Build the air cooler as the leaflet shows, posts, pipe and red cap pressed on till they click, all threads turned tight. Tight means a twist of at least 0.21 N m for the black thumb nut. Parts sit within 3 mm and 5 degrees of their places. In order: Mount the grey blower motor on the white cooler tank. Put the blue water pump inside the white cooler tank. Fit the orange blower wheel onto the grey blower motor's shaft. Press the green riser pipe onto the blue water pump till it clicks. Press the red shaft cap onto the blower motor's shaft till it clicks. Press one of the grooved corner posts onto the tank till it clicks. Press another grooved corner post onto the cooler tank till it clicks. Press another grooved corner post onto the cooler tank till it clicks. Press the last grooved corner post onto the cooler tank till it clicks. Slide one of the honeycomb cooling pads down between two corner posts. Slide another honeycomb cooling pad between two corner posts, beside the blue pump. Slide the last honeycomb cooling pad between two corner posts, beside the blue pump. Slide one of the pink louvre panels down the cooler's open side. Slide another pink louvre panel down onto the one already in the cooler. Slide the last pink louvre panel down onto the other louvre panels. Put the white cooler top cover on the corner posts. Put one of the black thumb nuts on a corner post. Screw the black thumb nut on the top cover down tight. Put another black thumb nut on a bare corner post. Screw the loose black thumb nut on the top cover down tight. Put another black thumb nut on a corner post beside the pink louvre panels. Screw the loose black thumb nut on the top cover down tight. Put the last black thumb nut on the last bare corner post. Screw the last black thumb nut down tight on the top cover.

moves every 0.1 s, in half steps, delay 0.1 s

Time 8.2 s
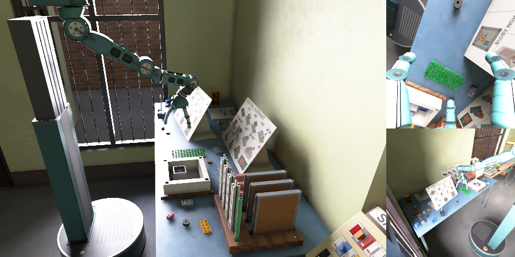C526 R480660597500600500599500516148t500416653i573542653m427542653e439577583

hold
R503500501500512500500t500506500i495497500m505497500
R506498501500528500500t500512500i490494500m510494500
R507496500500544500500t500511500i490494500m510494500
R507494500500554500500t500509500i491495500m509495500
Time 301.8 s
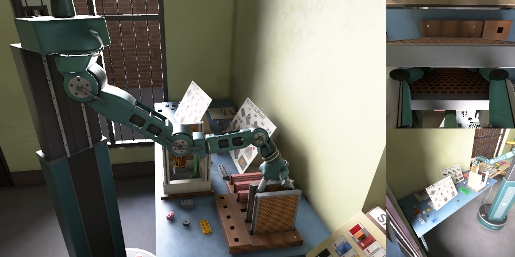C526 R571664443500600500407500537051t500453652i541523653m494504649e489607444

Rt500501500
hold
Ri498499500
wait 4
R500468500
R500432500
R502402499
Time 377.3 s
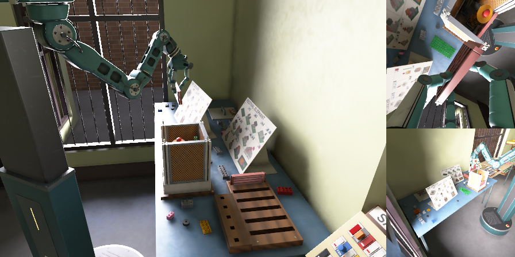C526 R478597560501600500403501477051t500495651i541524653m459524652e428585520

R503502501 B489499521
R503502501500502500500 B494499512
B501499507
B509499507
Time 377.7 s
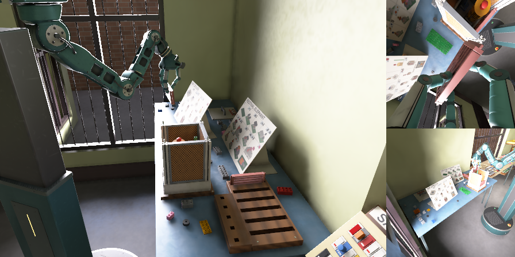C526 R472597560501600500404501473051t500495651i541524653m459524652e424585519

B519499513
B528500521
B537500529
B545501534
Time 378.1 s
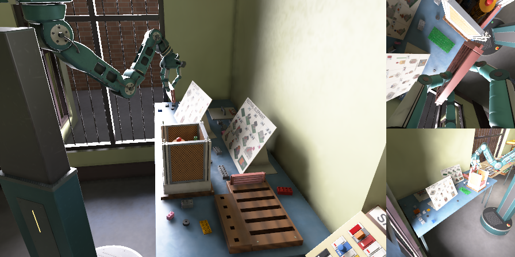C526 R472597570501600501404501470051t500495651i541524653m459524652e425585530

B552502537
R499500506 B559502542
B564503543
B568503545
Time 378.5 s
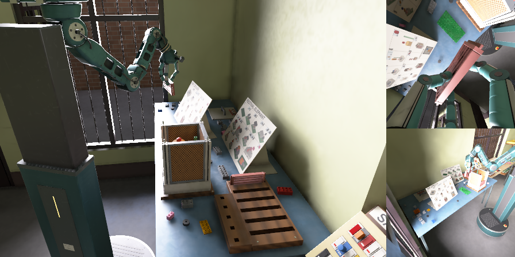C526 R467597600501600500408501462051t500495651i541524653m459524652e424585557

B571504546
B573504546
B574504546
B573504544
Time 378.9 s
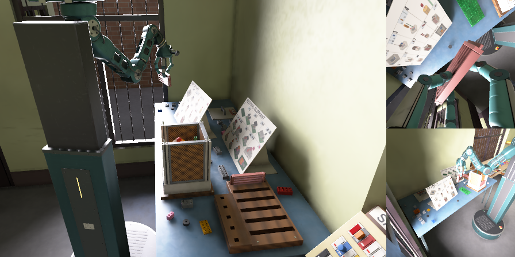C526 R456597639500600500413501450051t500495651i541524653m459524652e418585591

B571504542
B567504539
B563503535
B557503531
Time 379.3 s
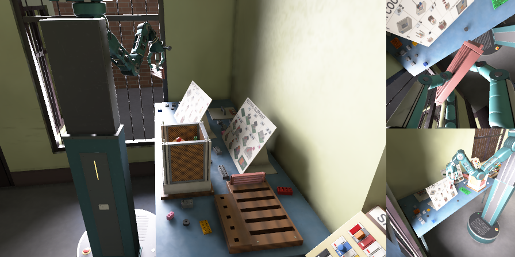C526 R440597675500600500420500440051t500495651i541524653m459524652e409585622

R499498496 B551503528
B543502524
B535502517
R503498493 B526502512
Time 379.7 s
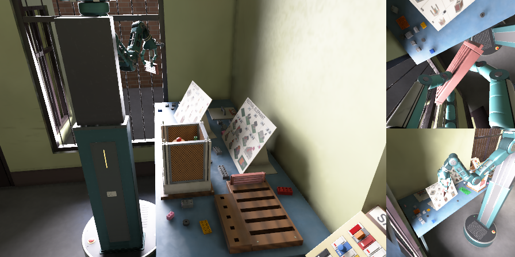C526 R427597699501600500425500433051t500495651i541524653m459524652e401585642

B517501508
B508501502
B503501498
B503501493
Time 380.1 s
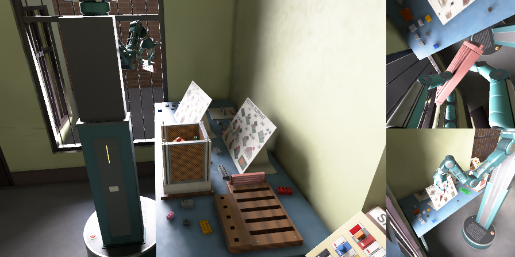C526 R424597706501600500427500432051t500495651i541524653m459524652e400585646

B506501486
R499500503 B509501477
B513501469
B516501461
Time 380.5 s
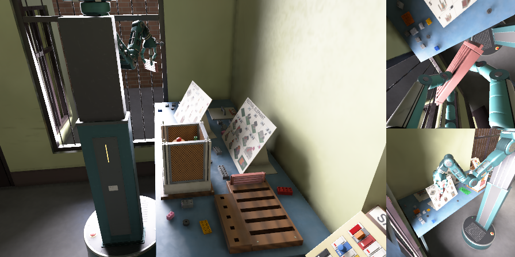C526 R429597706500600501424501436051t500495651i541524653m459524652e404585649

R503500501 B518500453
B521500445
R503498498 B523500439
B526499432
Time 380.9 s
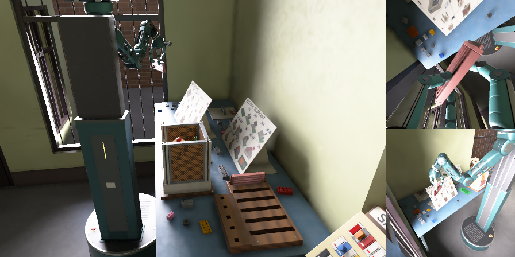C526 R445597708500600500416501445051t500495651i541524653m459524652e414585655

B527499424
R503502501 B530498420
B531498416
B533497411
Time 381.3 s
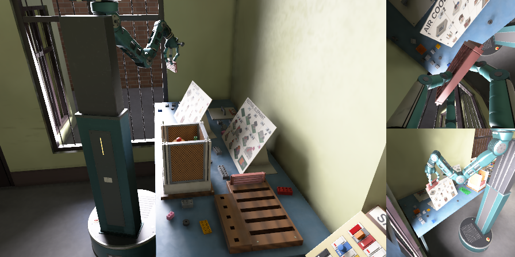C526 R471597706501600500407501462051t500495651i541524653m459524652e431585660

B534497409
B536497407
B537496406
B538496403
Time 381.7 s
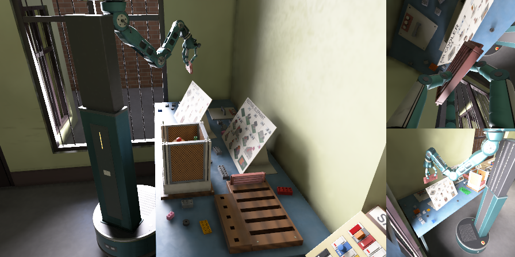C526 R501597697501600500401501485051t500495651i541524653m459524652e451585661

B538496404
B538496406
B537496407
R501498497 B537496408
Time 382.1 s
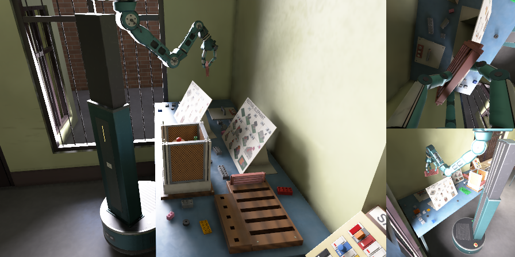C526 R531597679501600500401501512051t500495651i541524653m459524652e474585657

B536496411
B536496414
B535496418
B533496422
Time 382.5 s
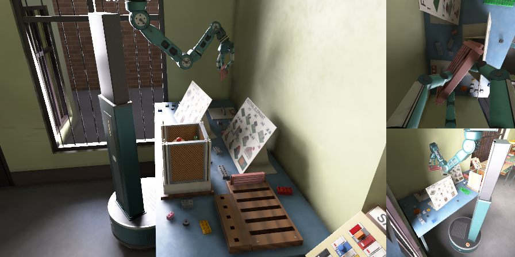C526 R555597654501600500407501536051t500495651i541524653m459524652e493585648

R500500500 B531496427
B529496432
R497498499 B527497438
B525497444
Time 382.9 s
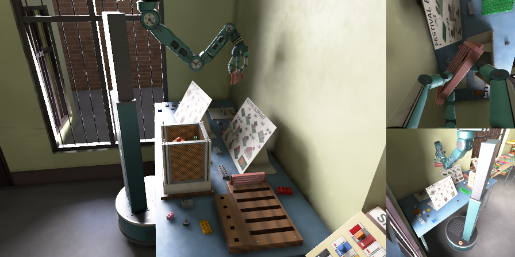C526 R569597629500600500417500556051t500495651i541524653m459524652e507585637

B523497449
B521497453
B518498460
R498498501 B515498466
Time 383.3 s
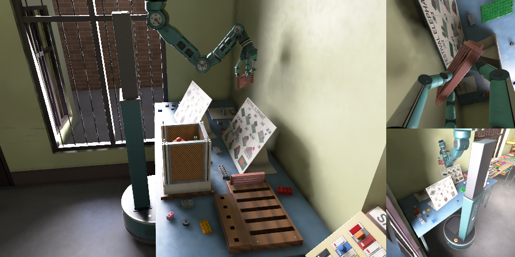C526 R576597610500600500426500568051t500495651i541524653m459524652e516585628

R498498501 B512498472
B509498478
R498498501 B506498485
R498498504 B503498491
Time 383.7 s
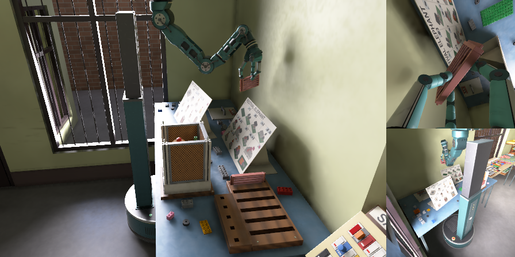C526 R579597600500600500432500573051t500495651i541524653m459524652e520585624

hold
R498500501
hold
hold
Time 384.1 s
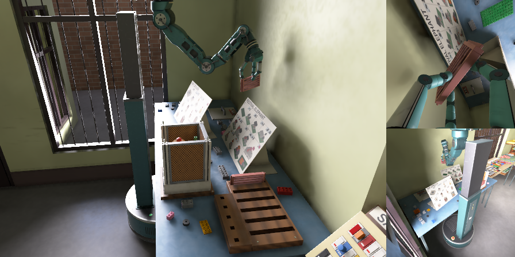C526 R579597600500600500432501573051t500495651i541524653m459524652e520585624

hold
hold
hold
hold
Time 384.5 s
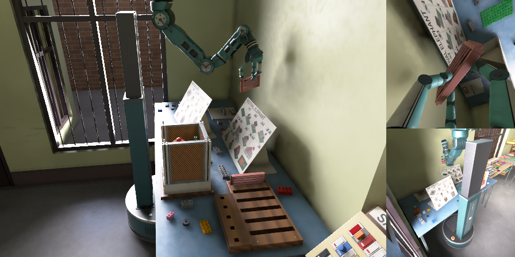C526 R579597599500600500432501574051t500495651i541524653m459524652e520585623

R488502467500514500500 B500500500
R479506432500528500500
R468510404503538501500
R461510394503542501500
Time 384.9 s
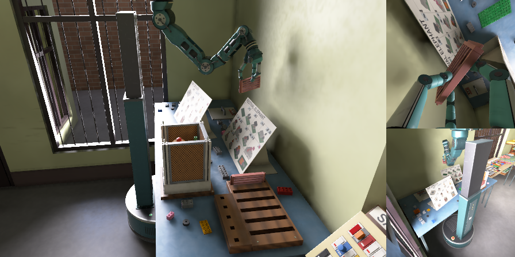C526 R576598591500600500442500582051t500495651i541524653m459524652e518585618

R453510392502546499500
R449510397500546500500
R442510401500546500500
R439508404500546500500
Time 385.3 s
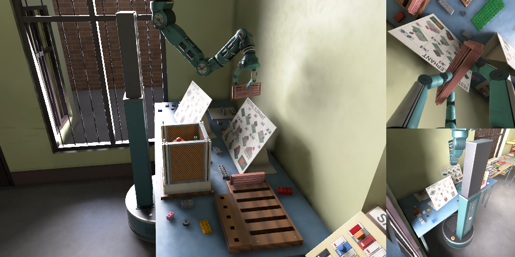C526 R566600569501600501471499596051t500495651i541524653m459524652e514584607

R434510407500546500500
R430510407501546502500
R425512411501546502500
R421510416500546500500
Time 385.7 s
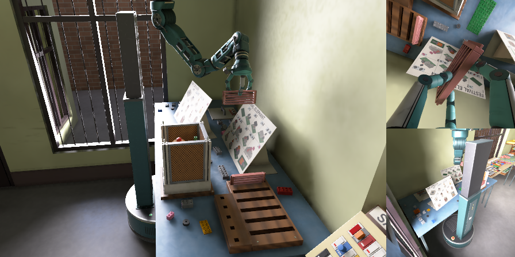C526 R552603549501600502504498600051t500495651i541524653m459524652e509583597

R416510423502544499500
R413510426502546499500
R409510428500546500500
R406510433500546500500
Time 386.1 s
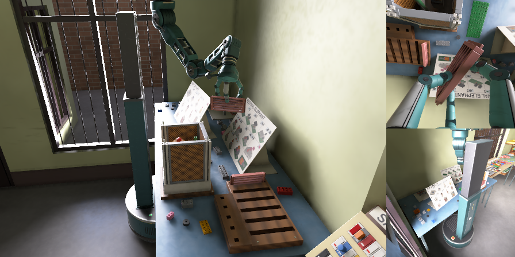C526 R535605533503600503537496593051t500495651i541524653m459524652e501582588

R402510438501546502500
R401510443503546501500
R398510447502546499500
R394510452500546500500
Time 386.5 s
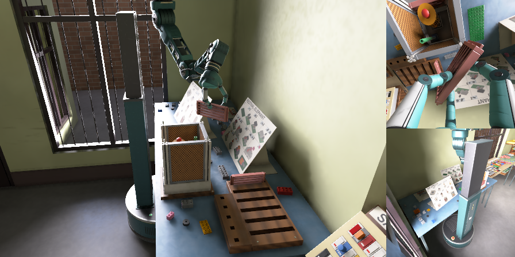C526 R514607520504600503565495576051t500495651i541524653m459524652e492581580

R393510458500546500500
R392510463500546500500
R390510467500548500500
R388510471502548499500
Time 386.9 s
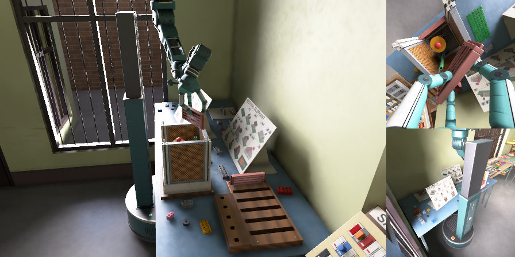C526 R492610512506600502586494550051t500495651i541524653m459524652e482579574

R390510479502546499500
R396512484500542500500
R421518490500532500500
R449524495500522500500
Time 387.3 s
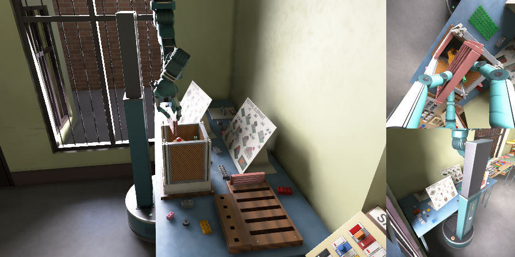C526 R470612507507600501598493520051t500495651i541524653m459524652e471578571

R477518498
hold
R501500502501500502500
hold
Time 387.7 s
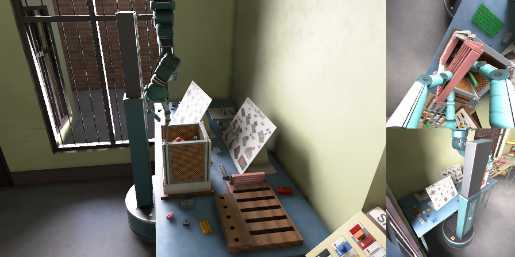C526 R465615507507600500599493514051t500495651i541524653m459524652e470578571

hold
hold
hold
R500502500497500499500
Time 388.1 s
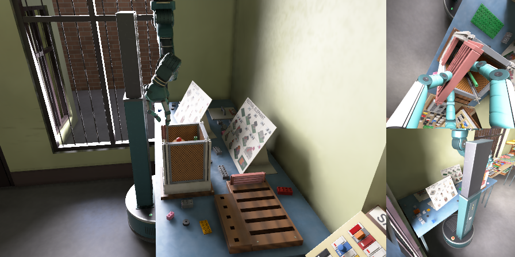C526 R465615507507600501599493513051t500495651i541524653m459524652e470578571

R501504502493500497500
R501504502492500498500
R499504503
R500506500497500499500
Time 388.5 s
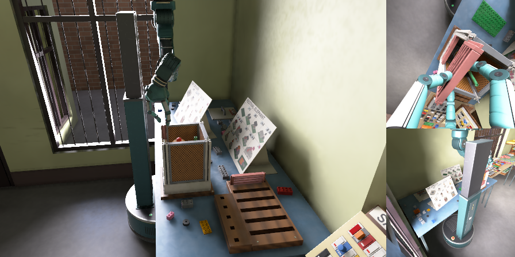C526 R465616507508600497599493514051t500495651i541524653m459524652e469581573

R500510500
R499510503
R499506506
R499504503501500502500
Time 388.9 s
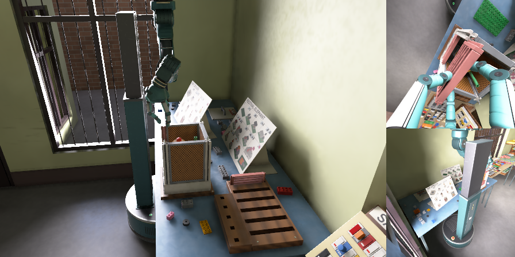C526 R465618507508600496599493514051t500495651i541524653m459524652e469582574

R500506500504500502500
R501508497506500501500
R501508494507500500500
hold
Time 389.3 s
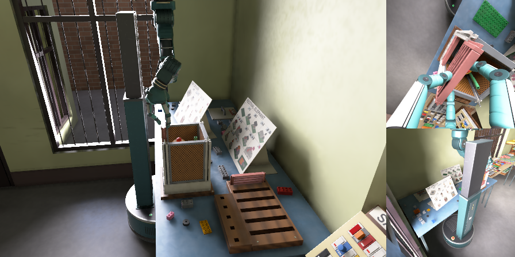C526 R465619507507600499599493514051t500495651i541524653m459524652e469580572

hold
hold
R498524501
R500550500
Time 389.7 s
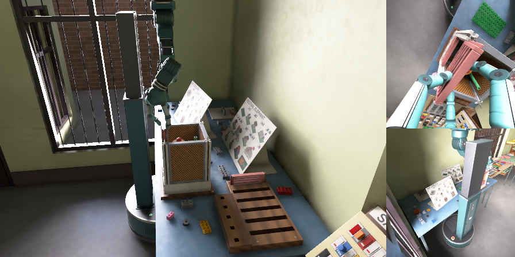C526 R465620507507600500599493513051t500495651i541524653m459524652e469580572

R500576500
R502586499
R500588500
R500574500
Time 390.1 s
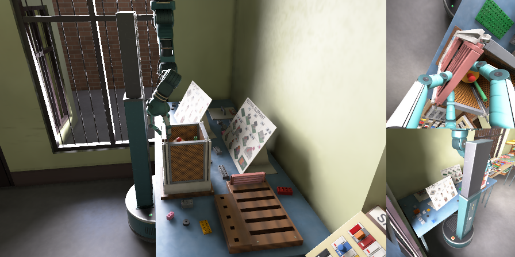C526 R465636507507600501599493513051t500495651i541524653m459524652e469582574

R500558500
R501546502
R500534500
R500526500
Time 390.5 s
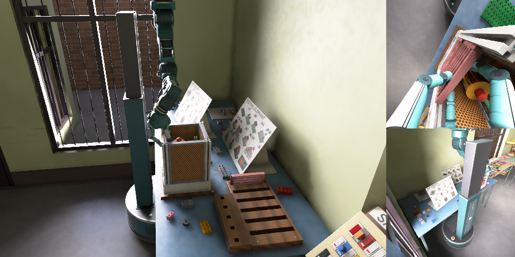C526 R465648507507600501599493513051t500495651i541524653m459524652e469582574

R500518500
R500514500
hold
hold
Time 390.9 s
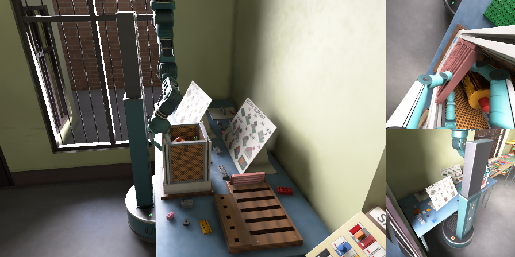C526 R465651507507600501599493513051t500495651i541524653m459524652e469581573

hold
Rt500494499
hold
Rt500494499
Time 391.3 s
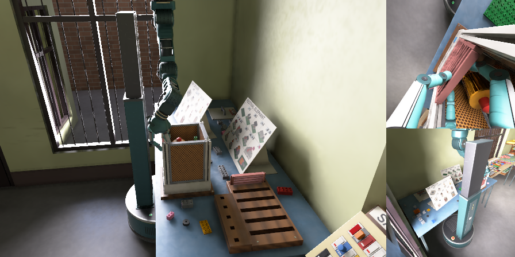C526 R466652507507600501599493514052t500491650i541523653m459524652e469581573

R498502501t500495499i499499500
Rt500493500i500499500m501499500
Rt500491501i500499500m500499500
Rt500489502i501499500m500499500
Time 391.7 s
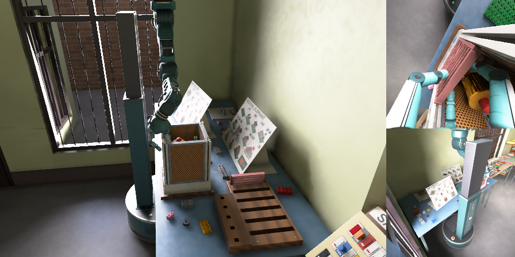C526 R466652507507600500599493514057t500483650i540523653m460523652e469581573

hold
hold
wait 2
R501498502
R503494501
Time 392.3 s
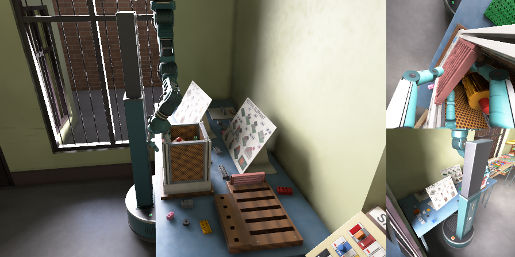C526 R466652507507600500599493514062t500475652i540523653m459523652e469582573

R503484501t500500501
R502472499
R501458502
R501446502
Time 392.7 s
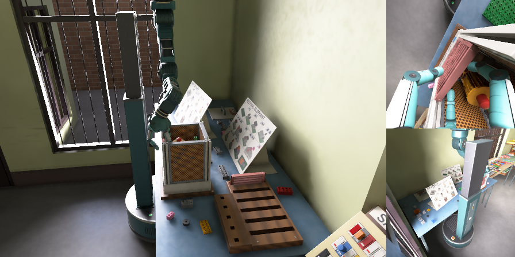C526 R466648507507600500599493513062t500475652i540523653m460523652e469582574

R500430500t500499500
R500418500t500498500
R500414500
R500424500
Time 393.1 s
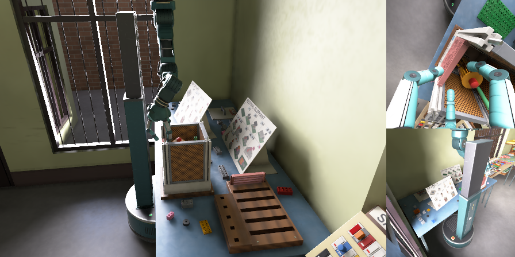C526 R466633507507600500599493513063t500474652i540523653m460523652e469582574

R500454500
R500484500
hold
hold
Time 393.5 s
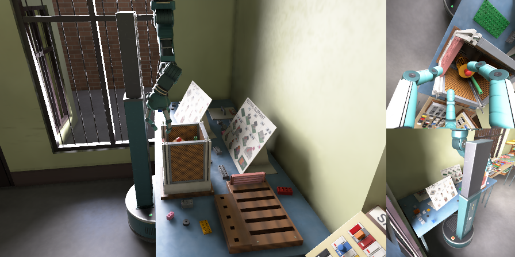C526 R466625507507600500599493514063t500473653i540523653m460523652e470581573

B498500499
B492500497
B482500494
B472500491
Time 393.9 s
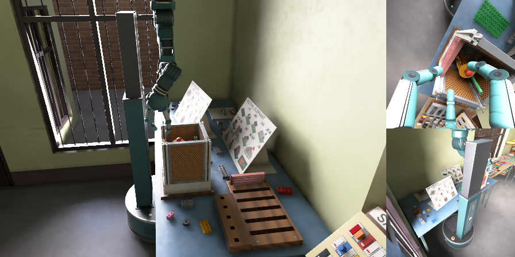C526 R464625507507600500599493513063t500473653i540523653m460523652e466581572

B463500487
B456501484
B448501481
B442501480
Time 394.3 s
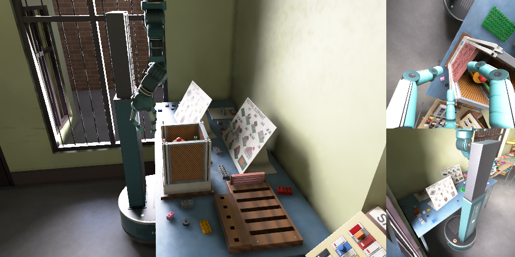C526 R443625504507600500599493509063t500473653i540523653m460523652e446581569

B436501480
B432502478
B429502477
B427502478
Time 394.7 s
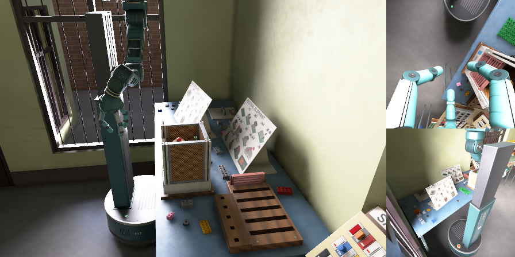C526 R409625501507600500600493503063t500473653i540523653m460523652e414581566

B427502479
B428502478
R501498502 B431502479
B434501480
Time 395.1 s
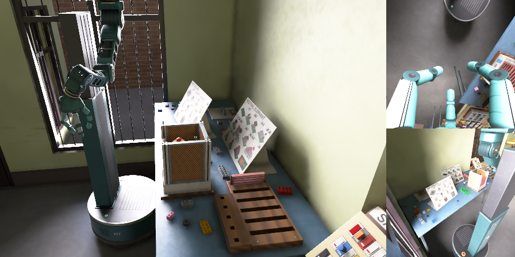C526 R369625500507600499600493497063t500473653i540523653m460523652e380581564

B439501482
R503500501 B445501483
B452501484
B459501487
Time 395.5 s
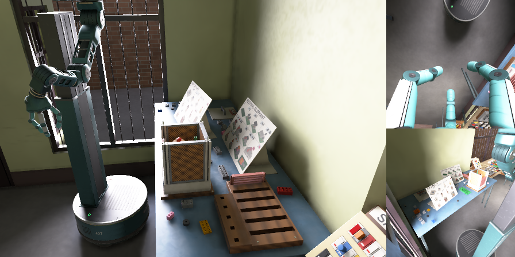C526 R338625502507600499599493491063t500473653i540523653m460523652e353581565

B468500490
B477500494
B487500496
B496500496
